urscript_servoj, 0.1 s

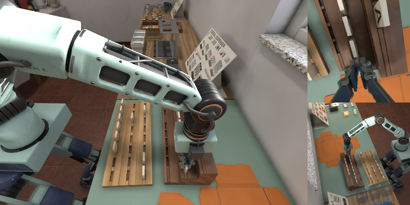R joints 25 44 28 79 -22 62 -84, 610 -78 102, 0 0 -100, 100 2 0, 7. Torso joints 268. Base. Camera 518 -292 580, -3 72 -69, 100 3 -2
servoj([0.4351, 0.7765, 0.4876, 1.3771, -0.3847, 1.0767, -1.4742])
rq_move(243)
set_torso([0.268])
set_base([0.000, 0.000, 0.0000])

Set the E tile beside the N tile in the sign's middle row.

servoj([0.4349, 0.7776, 0.4872, 1.3780, -0.3852, 1.0748, -1.4738])
rq_move(215)
